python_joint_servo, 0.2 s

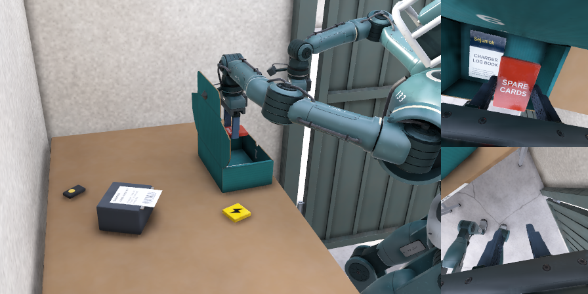R joints 116 36 -114 99 109 -79 29, 471 -158 122, 1 0 -100, 47 -88 1, 41. L joints 100 9 -99 53 102 -90 90, 588 67 118, -1 0 -100, 74 -68 0, 59. Torso joints 318. Base. Camera -21 1246 756, 43 -78 -47, -87 -49 1
right.servo_j([2.020, 0.620, -1.990, 1.722, 1.900, -1.379, 0.509])
right.gripper.move(0.041)
left.servo_j([1.738, 0.157, -1.723, 0.919, 1.785, -1.572, 1.578])
left.gripper.move(0.059)
torso.move(0.318)
base.move(0.000, 0.000, 0.000)

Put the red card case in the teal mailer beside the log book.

left.servo_j([1.730, 0.129, -1.722, 0.863, 1.777, -1.570, 1.557])
left.gripper.move(0.056)
